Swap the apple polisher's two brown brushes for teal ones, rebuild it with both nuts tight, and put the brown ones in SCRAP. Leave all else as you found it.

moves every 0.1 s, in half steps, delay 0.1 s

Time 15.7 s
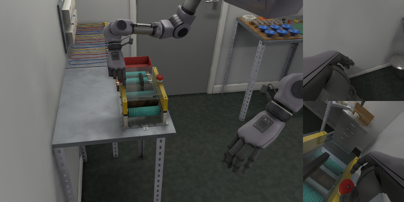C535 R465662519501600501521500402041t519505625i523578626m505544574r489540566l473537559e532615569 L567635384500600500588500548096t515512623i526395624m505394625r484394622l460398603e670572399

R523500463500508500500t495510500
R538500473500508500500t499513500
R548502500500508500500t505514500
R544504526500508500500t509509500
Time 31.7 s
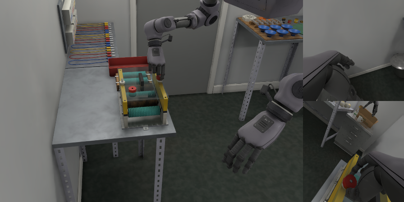C535 R511662534500600500528501404015t514526624i522567625m505545563r488543556l472539552e568610599 L567635384500600500588500548096t515512623i526395624m505394625r484394622l460398603e670572399

hold
R500500500500496500500
hold
hold
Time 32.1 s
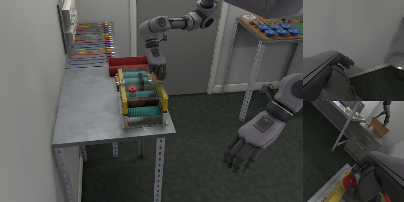C535 R511662533500600500540500408015t514526624i522567625m505545562r488543555l472540551e566611597 L567635384500600500588500548096t515512623i526395624m505394625r484394622l460398603e670572399

Rt505526492i498474490
Rt502509498i499491498
Rt500499500i500501500
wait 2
Rt500499500i500500499
Rt500497500i500502500
Rt501492500i501507500m500499503r500499503l500499502
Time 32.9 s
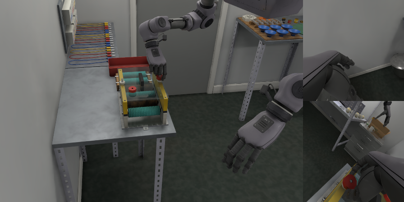C535 R511662533500600500540500408019t513523624i523570625m505545562r488543555l472540551e566611597 L567635384500600500588500548096t515512623i526395624m505394625r484394622l460398603e670572399

Rt501491500i501510500m500498507r500497506l500499504
Ri501507500m500498507r500498507l500499505
Ri500502500m500499507r500498506l500499505
Rt501500500m500500505r500500505l500499504
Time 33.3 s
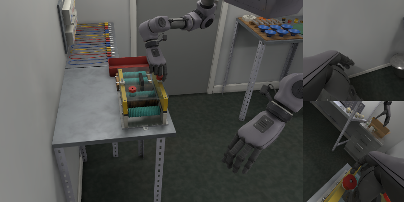C535 R511662533500600500540500408031t514515624i523579625m505543569r489540562l473539556e566611597 L567635384500600500588500548096t515512623i526395624m505394625r484394622l460398603e670572399

R499500496r500500503
R495500474500504500500
R494500452500506500500m500500501l500500501
R501500442500508500500
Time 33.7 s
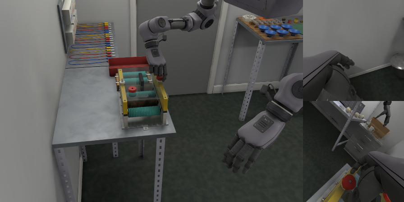C535 R511662531500600500538500408031t515515624i523578625m505543573r489540565l473538559e568615590 L567635384500600500588500548096t515512623i526395624m505394625r484394622l460398603e670572399

R511500449500508500500
R531500467500508500500
R543500484500508500500t503507500
R546502509499508498500
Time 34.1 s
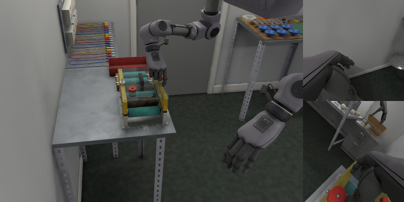C535 R513662521500600500534500406033t510513624i523578625m505543574r489540566l473538560e576618577 L567635383500600500588500548096t515512623i526395624m505394625r484394622l460398603e670572399

R539502531501510498500t507503501
R517502547502510499500t506498501
R494502549500510500500t505493501
R469502539500508500500t501489501
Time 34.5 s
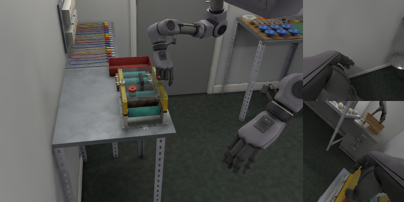C535 R519662527500600500528500404020t519525624i523578625m505543574r489540566l473538560e579614589 L567635383500600500588500548096t515512623i526395624m505394625r484394622l460398603e670572399

R454502521500508500500t498487501
R451500494501508502500t495489501
R457498472499508502500t494494500
R477498459498506501500t493500500
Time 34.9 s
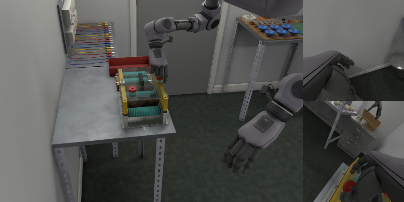C535 R511662529500600501522501402038t520508625i523578625m505543574r489540566l473538560e572614591 L567635384500600500588500548096t515512623i526395624m505394625r484394622l460398603e670572399

R498498455500506500500t494506500
R523500461500508500500t496510500
R539500475500508500500t500512500
R546500502500508500500t505512500
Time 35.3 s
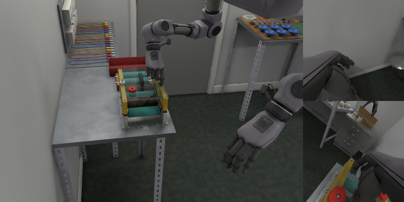C535 R511662521500600500517500401037t507508624i523578625m505543574r489540566l473538560e578618579 L567635383500600500588500548096t515512623i526395624m505394625r484394622l460398603e670572399

R544502526499510498500t509508500
R524504545501510498500t509501500
R501504551502508499500t507495501
R476502542500508500500t504490502
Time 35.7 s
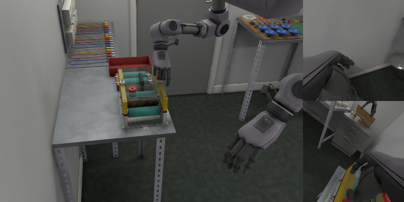C535 R518661526500600500511500401018t517528622i523578625m505543574r489540566l473538560e582613588 L567635383500600500588500548096t515512623i526395624m505394625r484394622l460398603e670572399

R458502530500508500500t499485502
R450500505501508502500t494484502
R449498480499508502500t493487501
R468498459498508501500t493496500
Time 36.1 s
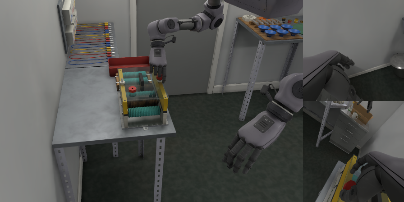C535 R511662530500600501505501400037t521508625i523578625m505543574r489540566l473538560e575613593 L567635384500600500588500548096t515512623i526395624m505394625r484394622l460398603e670572399

R492500455500506500500t493504500
R518500458500508500500t494509500
R536500472500508500500t498513500
R547500496500508500500t504514500
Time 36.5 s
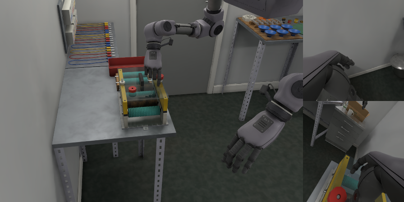C535 R509661522500600500500500400040t506505624i523578625m505543574r489540566l473538560e580617579 L566635384500600500588500548096t515512623i526395624m505394625r484394622l460398603e670572399

R548502518500508500500t509510500
R534504541501510498500t509503501
R509504551502510499500t508495501
R481504546502510499500t506489502
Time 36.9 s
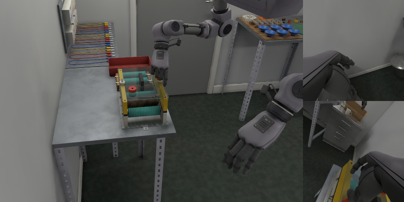C535 R516661525500600500495500400016t515529622i523578625m505543574r489540566l473538560e586613587 L567635383500600500588500548096t515512623i526395624m505394625r484394622l460398603e670572399

R464504536500508500500t501482503
R450502513500508500500t495480503
R446500490501508502500t492483501
R462498465499508502500t492494500
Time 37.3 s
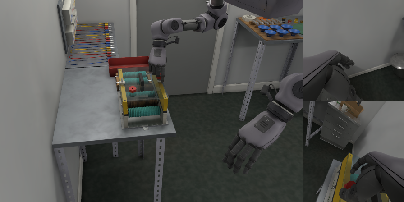C535 R510662530501600501488501401037t522509625i523578625m505543574r489540566l473538560e579612593 L567635384500600500588500547096t515512623i526395624m505394625r484394622l460398603e670572399

R486498454498506501500t492502500
R512498458500506500500t494509500
R530498465500508500500t498514500
R544500486500510500500t505517501
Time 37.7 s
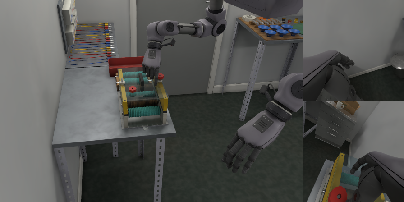C535 R507661523500600500484500401044t505502623i523578625m505543574r489540566l473538560e583617579 L566635384500600500588500548096t515512623i526395624m505394625r484394622l460398603e670572399

R551502511500510500500t510514501
R541504537501510498500t511506501
R517506549501510498500t510496501
R488504549500510500500t507489502
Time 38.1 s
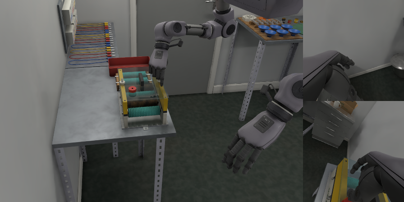C535 R515661524500600500478500402015t514530622i523578625m505543574r489540566l473538560e590613583 L567635383500600500588500548096t515512623i526395624m505394625r484394622l460398603e670572399

R467504540500508500500t502482503
R454504522501508502500t496478503
R443500505501506502500t489479502
R448498497501504502500t487492500
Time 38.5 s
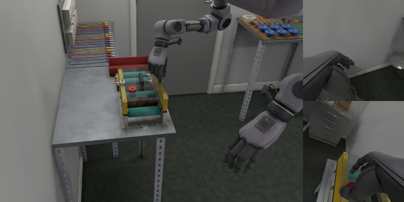C535 R510661531501600500472500404037t524508625i523578625m505543574r489540566l473538560e583612592 L567635384500600500588500547096t515512623i526395624m505394625r484394622l460398603e670572399

R469500506t493501500
R516502523500500500500t497505500
R549498528t500508500
R548498518t501507500
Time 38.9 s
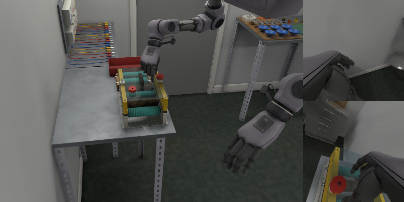C535 R507661533500600500471500404036t514509624i523578625m505543574r489540566l473538560e582609598 L567635384500600500588500548096t515512623i526395624m505394625r484394622l460398603e670572399

hold
hold
hold
Ri500499500
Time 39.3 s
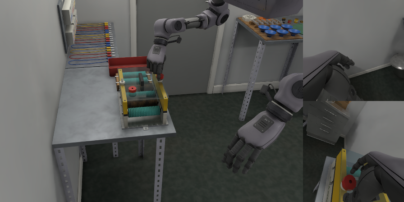C535 R511661534500600500471500404031t515514624i523578625m505543574r489540566l473538560e585607599 L567635384500600500588500548096t515512623i526395624m505394625r484394622l460398603e670572399

Rt500503500i500496500
Rt500504500i500496500
Rt500504500i500496500
Rt500504500i500496500
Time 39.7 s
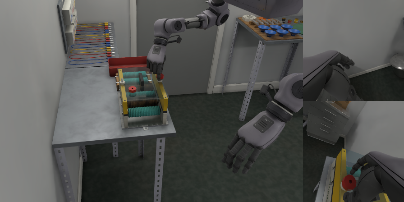C535 R511661534500600500471500404026t515517624i523574625m505543574r489540566l473538560e585607599 L567635384500600500588500548096t515512623i526395624m505394625r484394622l460398603e670572399

Rt500504500i500496500
Rt500504500i500496500
Rt500504500i500496500
Rt500504500i500496500
